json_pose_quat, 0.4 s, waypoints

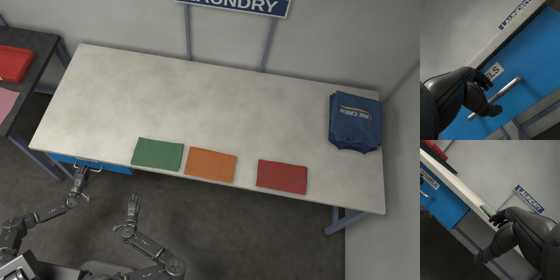R 499 -171 803, 57 10 -82, 80 14 58, 74, tips 12 -4 105, 18 83 106, 3 83 105, -11 83 102, -23 83 88. L 656 178 684, 82 0 -57, -57 0 -82, 42, tips 12 -12 105, 18 -67 105, 3 -67 105, -11 -67 102, -23 -68 92. Base. Camera 104 -617 2467, 45 6 -89, 18 -98 2
{"right": {"position": [0.499, -0.171, 0.803], "rotation": [0.195, 0.613, 0.730, 0.231], "gripper": 0.074, "thumb": [0.012, -0.004, 0.105], "index": [0.018, 0.083, 0.106], "middle": [0.003, 0.083, 0.105], "ring": [-0.011, 0.083, 0.102], "little": [-0.023, 0.083, 0.088]}, "left": {"position": [0.656, 0.178, 0.684], "rotation": [0.328, -0.625, 0.628, -0.327], "gripper": 0.042, "thumb": [0.012, -0.012, 0.105], "index": [0.018, -0.067, 0.105], "middle": [0.003, -0.067, 0.105], "ring": [-0.011, -0.067, 0.102], "little": [-0.023, -0.068, 0.092]}, "base": [0.000, 0.000, 0.000]}

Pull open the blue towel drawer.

{"right": {"position": [0.500, -0.171, 0.803], "rotation": [0.196, 0.613, 0.730, 0.231], "middle": [0.003, 0.082, 0.105], "little": [-0.023, 0.084, 0.088]}, "left": {"position": [0.677, 0.179, 0.669], "rotation": [0.327, -0.626, 0.628, -0.327], "gripper": 0.040, "thumb": [0.013, -0.012, 0.105], "index": [0.018, -0.065, 0.105], "middle": [0.003, -0.066, 0.105], "ring": [-0.011, -0.066, 0.102]}, "base": [0.000, -0.001, 0.001]}
